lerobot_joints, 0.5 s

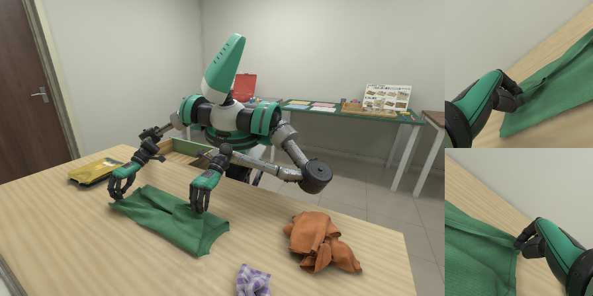R joints 54 52 -48 123 14 -70 61, 598 -171 819, 38 0 -92, 92 -2 38, 0, tips 9 53 118, 18 47 122, 2 60 127, -13 51 122, -28 52 109. L joints 59 54 -57 139 11 -84 70, 515 124 836, 38 0 -92, -92 1 -38, 0, tips 14 -38 125, 20 -51 126, 4 -50 126, -13 -47 122, -28 -49 109. Torso joints 134. Base. Camera 945 503 1286, -78 -49 -38, -53 85 -1
{"right_j1.pos": 54.5, "right_j2.pos": 52.0, "right_j3.pos": -47.6, "right_j4.pos": 123.1, "right_j5.pos": 13.7, "right_j6.pos": -70.5, "right_j7.pos": 60.5, "right_grip.pos": 0, "right_thumb_x.pos": 9.1, "right_thumb_y.pos": 53.4, "right_thumb_z.pos": 118.3, "right_index_x.pos": 18.1, "right_index_y.pos": 47.3, "right_index_z.pos": 121.9, "right_middle_x.pos": 2.5, "right_middle_y.pos": 59.8, "right_middle_z.pos": 126.5, "right_ring_x.pos": -13.0, "right_ring_y.pos": 51.0, "right_ring_z.pos": 121.8, "right_little_x.pos": -28.0, "right_little_y.pos": 52.5, "right_little_z.pos": 109.2, "left_j1.pos": 59.2, "left_j2.pos": 53.9, "left_j3.pos": -57.2, "left_j4.pos": 138.9, "left_j5.pos": 10.8, "left_j6.pos": -83.8, "left_j7.pos": 69.6, "left_grip.pos": 0, "left_thumb_x.pos": 14.3, "left_thumb_y.pos": -38.0, "left_thumb_z.pos": 124.5, "left_index_x.pos": 20.4, "left_index_y.pos": -51.3, "left_index_z.pos": 125.8, "left_middle_x.pos": 4.2, "left_middle_y.pos": -50.0, "left_middle_z.pos": 126.2, "left_ring_x.pos": -12.8, "left_ring_y.pos": -46.8, "left_ring_z.pos": 121.8, "left_little_x.pos": -27.6, "left_little_y.pos": -48.7, "left_little_z.pos": 109.5, "t1.pos": 134.0, "forward.pos": 0.0, "left.pos": 0.0, "turn_left.pos": 0.0}

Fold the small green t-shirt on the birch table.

{"right_j1.pos": 53.6, "right_j2.pos": 52.6, "right_j3.pos": -47.5, "right_j4.pos": 124.3, "right_j5.pos": 13.3, "right_j6.pos": -70.7, "right_j7.pos": 61.1, "right_grip.pos": 0, "right_thumb_x.pos": 19.5, "right_thumb_y.pos": 72.8, "right_thumb_z.pos": 106.8, "right_index_x.pos": 19.2, "right_index_y.pos": 37.1, "right_index_z.pos": 116.7, "right_middle_x.pos": 4.7, "right_middle_y.pos": 46.0, "right_middle_z.pos": 119.9, "right_ring_x.pos": -13.0, "right_ring_y.pos": 51.4, "right_ring_z.pos": 121.8, "right_little_x.pos": -28.0, "right_little_y.pos": 52.4, "right_little_z.pos": 109.2, "left_j1.pos": 58.7, "left_j2.pos": 54.0, "left_j3.pos": -57.5, "left_j4.pos": 139.0, "left_j5.pos": 10.2, "left_j6.pos": -83.7, "left_j7.pos": 69.9, "left_grip.pos": 0, "left_thumb_x.pos": 16.6, "left_thumb_y.pos": -53.5, "left_thumb_z.pos": 118.9, "left_index_x.pos": 19.8, "left_index_y.pos": -42.6, "left_index_z.pos": 122.5, "left_middle_x.pos": 4.5, "left_middle_y.pos": -44.6, "left_middle_z.pos": 123.4, "left_ring_x.pos": -12.8, "left_ring_y.pos": -47.4, "left_ring_z.pos": 121.7, "left_little_x.pos": -27.5, "left_little_y.pos": -48.7, "left_little_z.pos": 109.5, "t1.pos": 134.1, "forward.pos": 0.2, "left.pos": 0.0, "turn_left.pos": 0.0}
